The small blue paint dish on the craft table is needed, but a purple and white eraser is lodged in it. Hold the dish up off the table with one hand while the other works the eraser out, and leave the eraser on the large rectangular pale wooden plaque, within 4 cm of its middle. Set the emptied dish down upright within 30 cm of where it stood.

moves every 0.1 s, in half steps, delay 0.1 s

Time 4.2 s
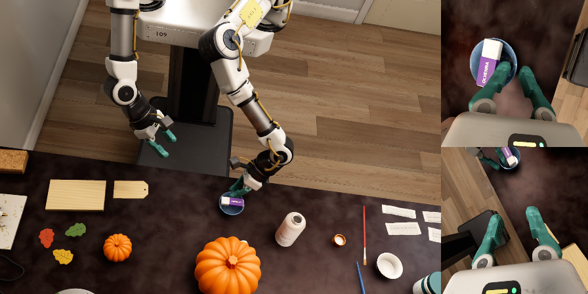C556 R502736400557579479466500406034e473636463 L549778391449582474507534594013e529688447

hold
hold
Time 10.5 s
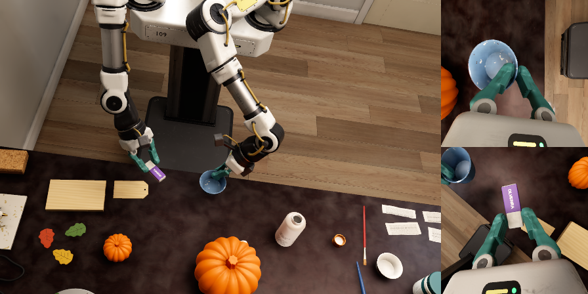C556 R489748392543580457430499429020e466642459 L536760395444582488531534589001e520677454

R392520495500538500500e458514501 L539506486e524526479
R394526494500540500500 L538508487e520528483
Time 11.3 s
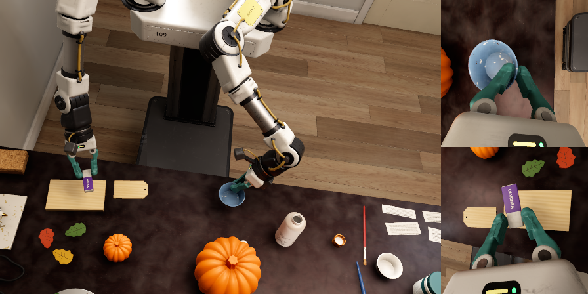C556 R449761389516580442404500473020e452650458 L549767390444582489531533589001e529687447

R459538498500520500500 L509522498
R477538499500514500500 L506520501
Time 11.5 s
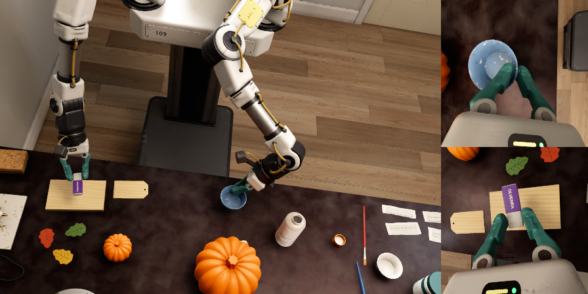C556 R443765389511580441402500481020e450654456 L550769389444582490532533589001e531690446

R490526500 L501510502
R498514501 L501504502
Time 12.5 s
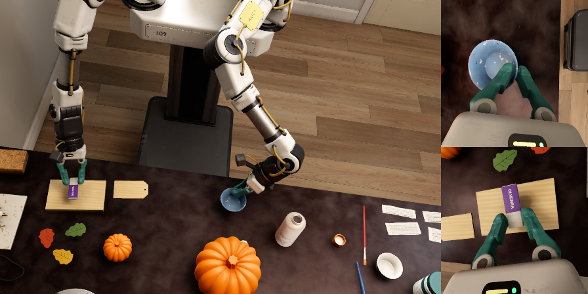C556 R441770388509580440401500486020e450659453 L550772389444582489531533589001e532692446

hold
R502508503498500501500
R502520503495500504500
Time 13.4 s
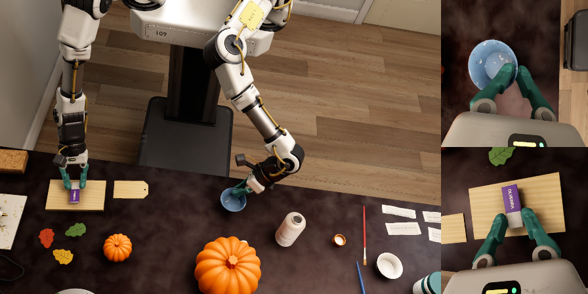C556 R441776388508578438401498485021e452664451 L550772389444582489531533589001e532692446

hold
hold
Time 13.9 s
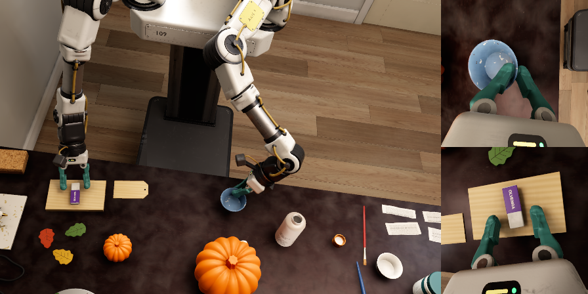C556 R441777388508578438401498485044e452665450 L551772389444582489531533589001e532692446

R500458520 L503526508e506530501
R500446527 L502522506500500503500e506526501
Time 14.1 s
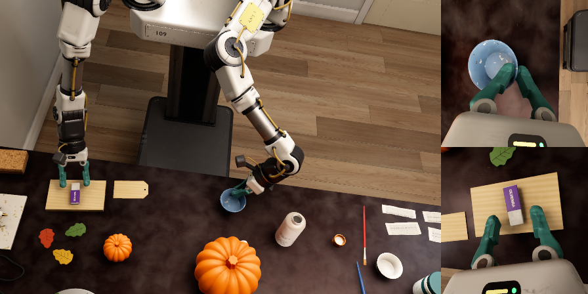C556 R441774390508578438401498485044e452663451 L551775390443582490531532589001e533693446

R501426534 L500516503
R501412539 L502512503500500500512
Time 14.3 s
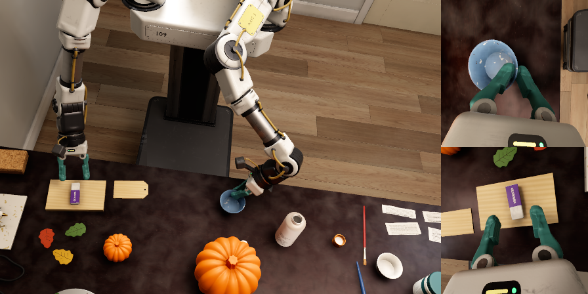C556 R441769392508578438401498486044e453658453 L551777390442581490531533589001e533696446

R505412536 L501506502
R505424531
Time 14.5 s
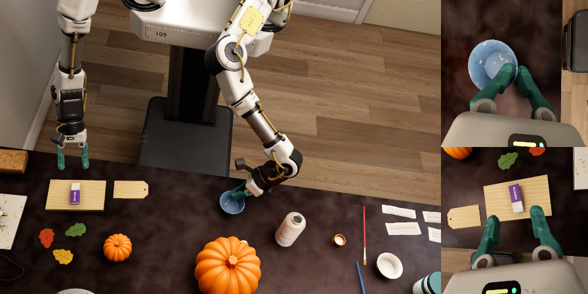C556 R441759396507578438401498486044e453650457 L551778390443581490531532589001e533697446

R505440524
R505456516
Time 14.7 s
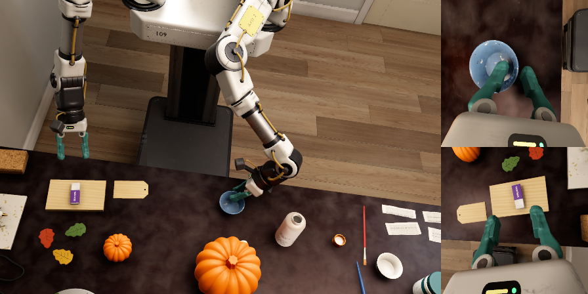C556 R441753399507578438401498486044e454643462 L551778390443581490531532589018e533697446

R504476509
R504490505
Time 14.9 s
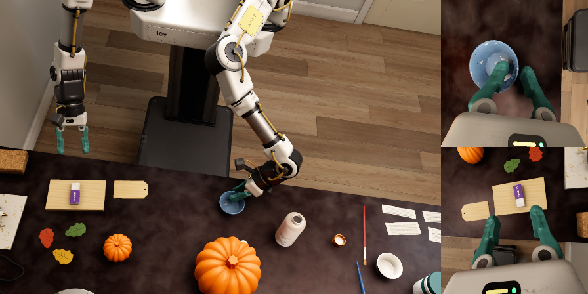C556 R442749400508578438401498486044e454639465 L551778390443581490531532589018e533697446

hold
R501498502
hold
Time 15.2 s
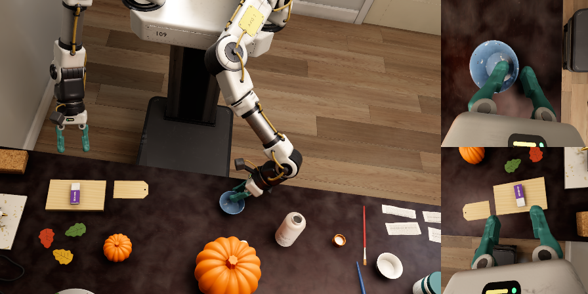C556 R442748400508578438401498485044e455639466 L551778390443581490531532589018e533697446

L504494502
L510486503
L518472504e498500501
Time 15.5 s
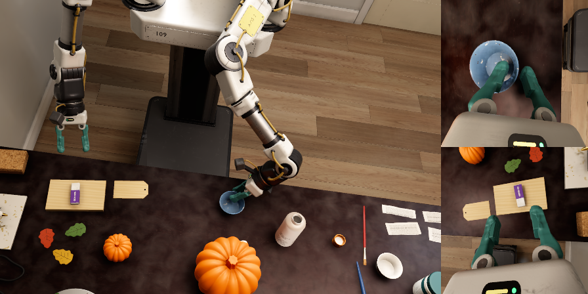C556 R442748400508578438401498485044e454639466 L551778390443581490531532589018e533697446

L525458507e495502504
L531440512e492498503
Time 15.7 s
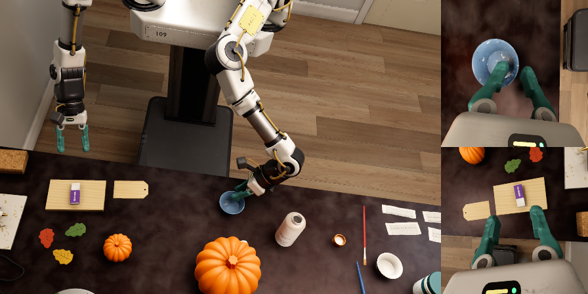C556 R442748400508578438401498485044e454639466 L552776390443582490531533589018e533697446

L535424517e489494506
L532416519500500500532e490488503
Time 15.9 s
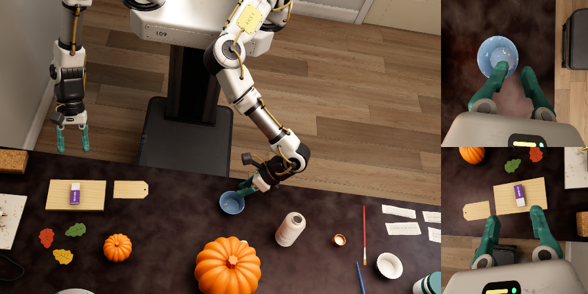C556 R442748400508578438401498485044e454639466 L555771391443582490531533589018e532696446

L524418522e488488504
L514432522e489494506
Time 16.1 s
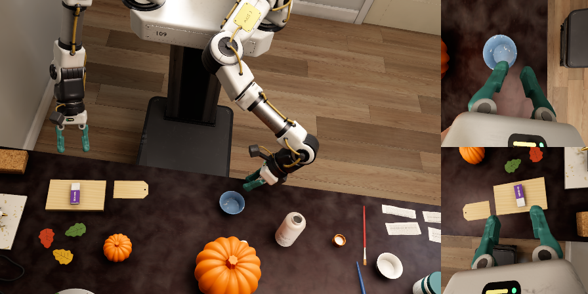C556 R442748400508578438401498485044e454638466 L559762393443582490531533589018e531695447

L506448518e489494506
L504468512e495498504
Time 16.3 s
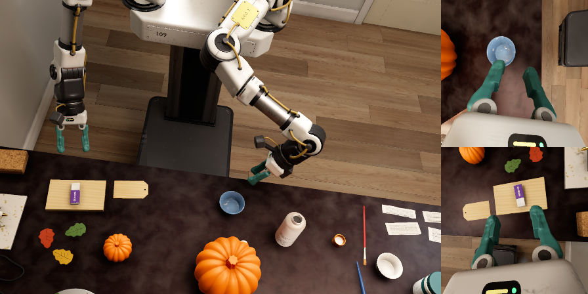C556 R442748400508578438401498485044e454639466 L560755395443582490531533589039e529694448

L502484506
hold
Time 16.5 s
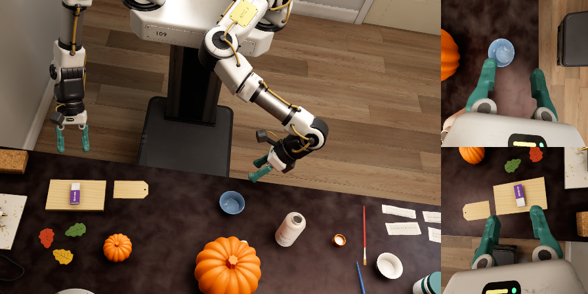C556 R442749400508578438401498485044e454639466 L560752396443582490531533589050e528694448

hold
hold
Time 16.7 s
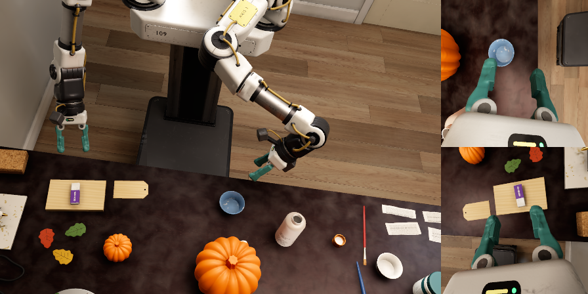C556 R442748400508578438401498485044e454638465 L560751396443582490531533589050e528694448

hold
hold
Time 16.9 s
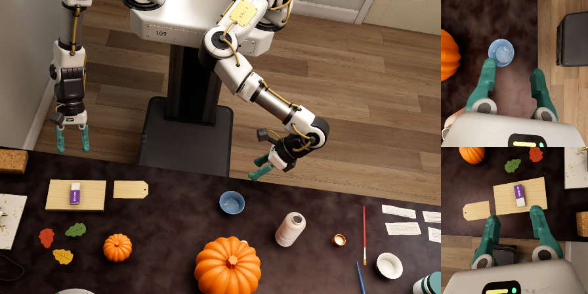C556 R442748400508578438401498485044e454638465 L560751396443582490531532589050e528694448

hold
hold
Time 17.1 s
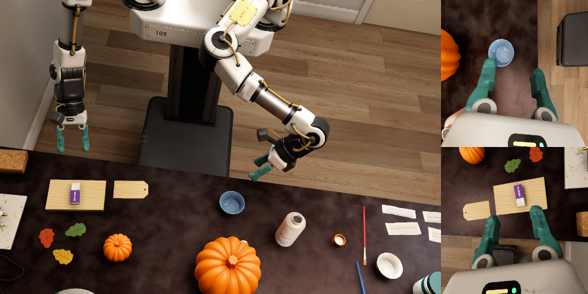C556 R442748400508578438401498485044e454638465 L560751396443582490531532589050e528694448

hold
hold
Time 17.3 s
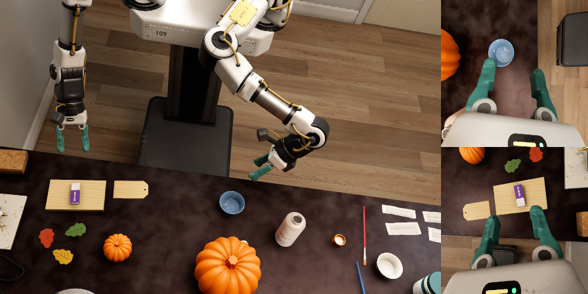C556 R442748400508578438401498485044e454638465 L560751396443582490531532589050e528694448

done
